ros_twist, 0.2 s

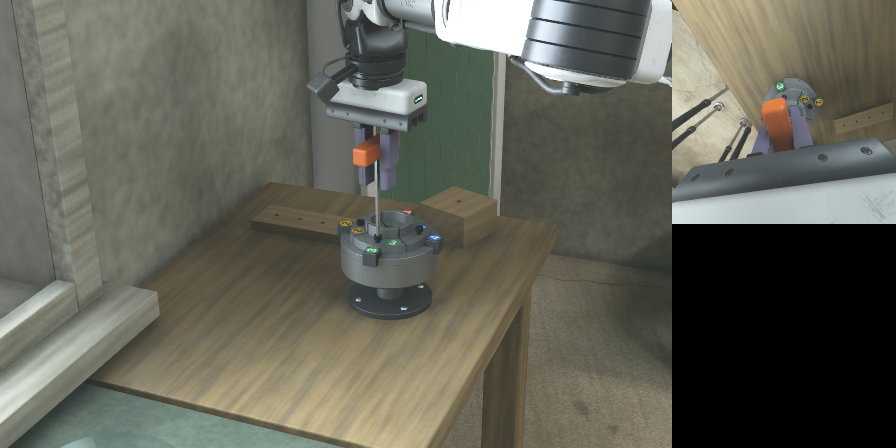R 628 -72 190, 0 0 -100, 82 -57 0, 19. Base. Camera 695 1112 687, -1 -90 -43, -100 3 -3

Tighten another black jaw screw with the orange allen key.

twist: {linear: {x: 0.000, y: 0.000, z: -0.006}, angular: {x: 0.00, y: 0.00, z: -1.61}}
gripper: {position: 0.000}
cmd_vel: {linear: {x: 0.000, y: 0.000}, angular: {z: 0.00}}
